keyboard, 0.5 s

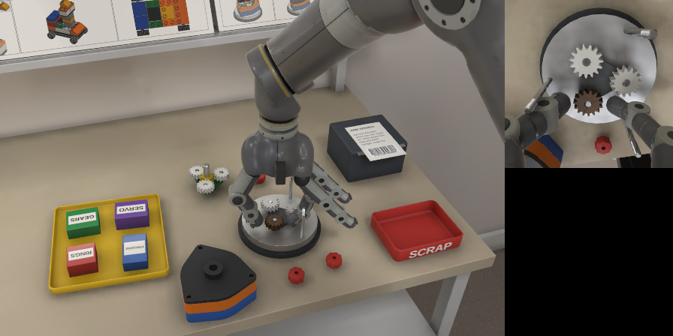R 41 658 715, 0 100 0, 100 0 5, 39, tips 0 -32 176, 30 123 158, 0 30 178, -30 122 160. Base. Camera 1514, 0 61 79, 100 0 0

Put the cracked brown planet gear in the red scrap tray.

> f1 x8 thumb 0 5 0 middle 0 -5 0
